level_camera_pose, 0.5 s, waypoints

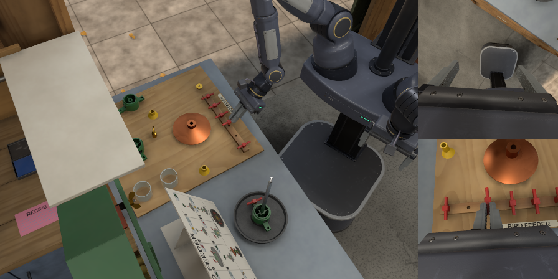R 88 1243 855, -55 76 -33, -51 0 86, 6. L 475 1004 572, 0 100 0, -78 0 62, 110. Base. Camera 1306, 0 85 52, 100 0 0
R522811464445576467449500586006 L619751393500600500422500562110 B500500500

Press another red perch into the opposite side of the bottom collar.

R539804429444577469453500588000
